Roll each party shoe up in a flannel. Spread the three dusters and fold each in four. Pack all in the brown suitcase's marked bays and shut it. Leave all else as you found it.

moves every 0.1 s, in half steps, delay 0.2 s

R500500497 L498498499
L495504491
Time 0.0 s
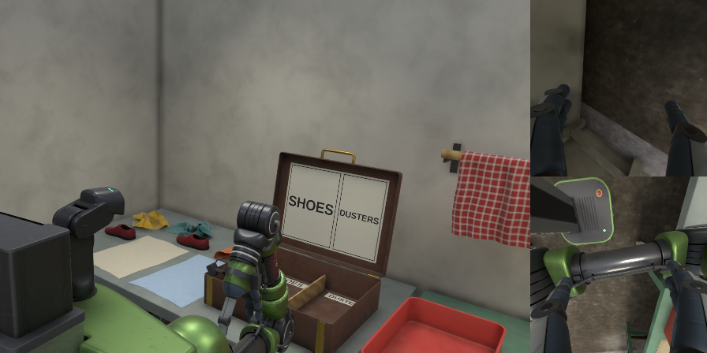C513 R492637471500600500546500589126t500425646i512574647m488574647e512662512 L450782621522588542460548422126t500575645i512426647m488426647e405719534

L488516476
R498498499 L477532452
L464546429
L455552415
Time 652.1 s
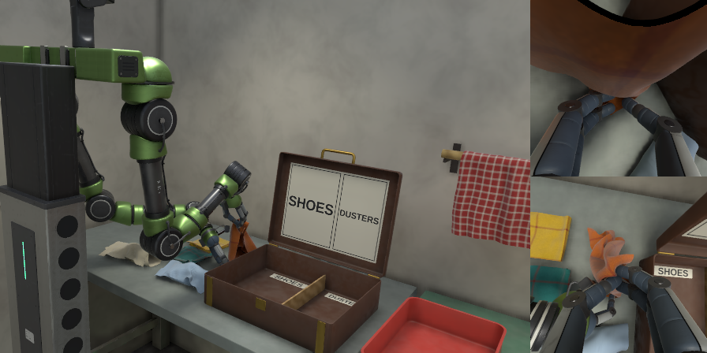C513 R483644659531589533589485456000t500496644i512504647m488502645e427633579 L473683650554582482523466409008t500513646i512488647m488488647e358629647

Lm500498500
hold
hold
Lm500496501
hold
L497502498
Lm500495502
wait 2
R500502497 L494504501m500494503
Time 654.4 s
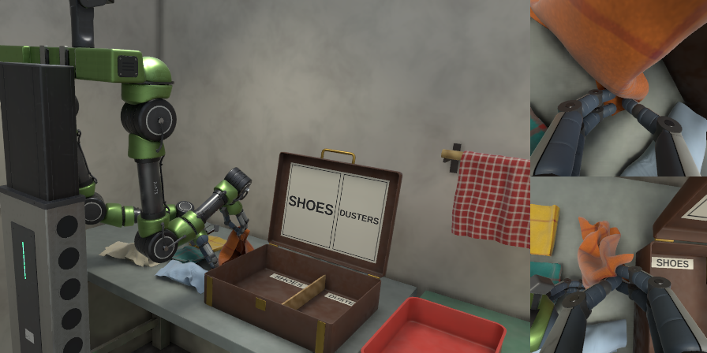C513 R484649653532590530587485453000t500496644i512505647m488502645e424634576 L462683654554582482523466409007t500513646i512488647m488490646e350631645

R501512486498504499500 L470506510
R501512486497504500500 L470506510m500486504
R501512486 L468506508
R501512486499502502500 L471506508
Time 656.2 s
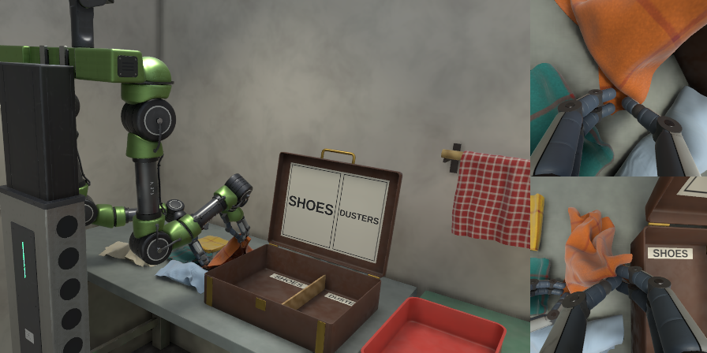C513 R486653647532591527585486449000t500496644i512505647m488502645e421634573 L453683657554582482523465409008t500513646i512488647m488488647e343633643

R506492489
R506492489500502500500
R506492489
R507490491500502500500 Lm500485504
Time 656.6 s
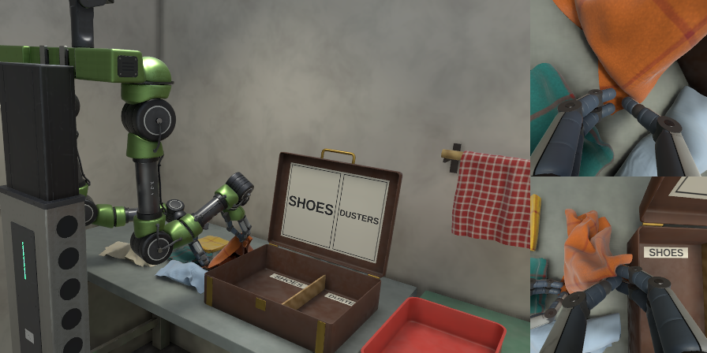C513 R487652645532591526584485448000t500496644i512505647m488502645e422634573 L453683657554582482523465409008t500513646i512488647m488488647e343633643

R507492491
R507492491500502500500
R506492489
R505490491498502499500
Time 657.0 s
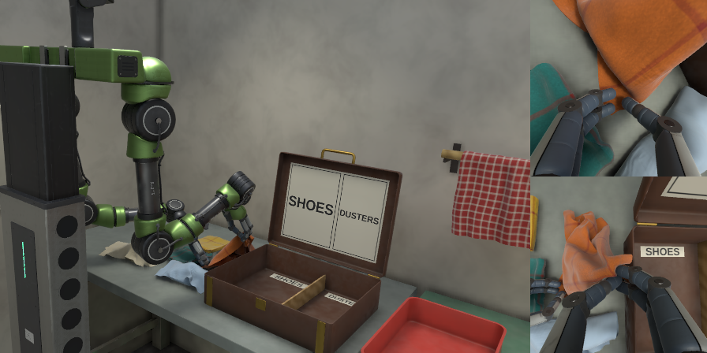C513 R488651643532591526584485448000t500496644i512505647m488502645e422634573 L453683657554582482523465409008t500513646i512488647m488488647e343633643

R505492491498502499500 Lm500484504
R503494492
hold
hold
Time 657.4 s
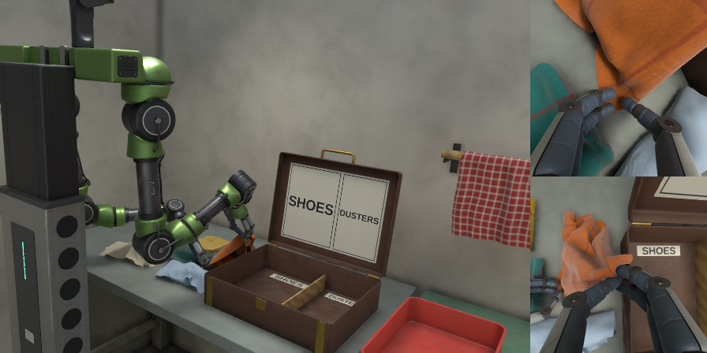C513 R490650642533591525583484447000t500496644i512505647m488502645e423634574 L453683657554582482523465409008t500513646i512488647m488488647e343633643

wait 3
L500506497501494508500t500506500i500495500m500478503
L502504494501488516500t500511500i500489499m500471501
L503504492500482523500m500469501
L505504494500482523500i500493500m500471501
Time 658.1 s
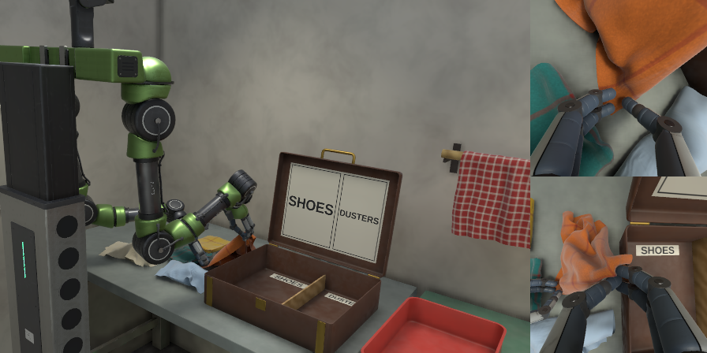C513 R490649641533591525583484447000t500496644i512505647m488502645e423634574 L453683657554583483524466409010t500514646i512487647m488488646e343633643

L506506495500482523500m500475502
R497502500 L506506495500482523500
R496504502 L506508495500480523500t500499500i500501500m500484503
R495508504 L506508495500480523500t500495499i500504499m500498502
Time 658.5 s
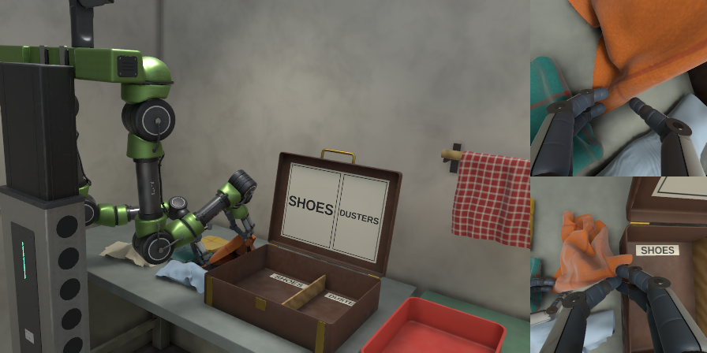C513 R490649641533591525583484447000t500496644i512505647m488502645e423634574 L454683656544589488537470412031t500524646i512478647m488474645e344632643

R493508502 L505508496500480523500t500491497i500507498m500506501
R493508502502500501500 L505510496500482523500t500488496i500509497m500510500
R493508502 L504508498500482523500t500492497
R495508504 L506506499500482523500t500497500i500503500m500503501
